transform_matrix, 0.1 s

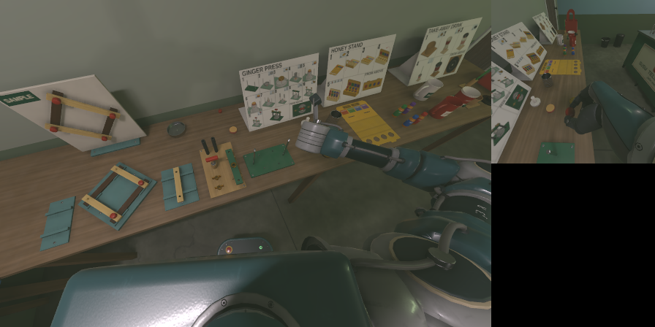R 493 -300 226, 58 2 -81, -1 -100 -3, 8, tips 16 31 125, 16 64 126, 7 44 67, -10 41 60, -21 41 54. Base. Head -4 62. Camera 117 -9 728, 47 -3 -88, -6 -100 0
matrix: 0.813 -0.010 0.583 0.493 -0.025 -1.000 0.017 -0.300 0.582 -0.028 -0.812 0.226; gripper: 0.008; thumb: 0.016 0.031 0.125; index: 0.016 0.064 0.126; middle: 0.007 0.044 0.067; ring: -0.010 0.041 0.060; little: -0.021 0.041 0.054
base: 0.000 0.000 0.000
head: -0.062 1.082

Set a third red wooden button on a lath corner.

gripper: 0.000; thumb: 0.017 0.037 0.123; index: 0.016 0.059 0.125; ring: -0.010 0.042 0.059
base: 0.000 0.000 0.008
